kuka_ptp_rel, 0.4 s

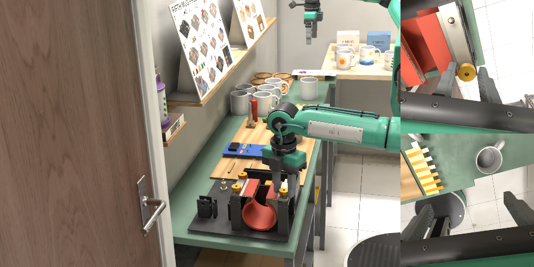R joints 136 64 -120 104 112 -98 37, 517 -396 307, 0 0 -100, 0 -100 0, 110. L joints 88 103 -84 103 92 -94 -110, 374 658 146, 0 -1 -100, -94 35 0, 34. Torso joints 566. Base. Camera 69 1851 849, 38 -84 -39, -92 -38 -7

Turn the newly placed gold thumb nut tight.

L: PTP_REL {A1 -0.18, A2 0.01, A3 0.12, A4 -0.07, A5 0.18, A6 0.05, A7 47.71}
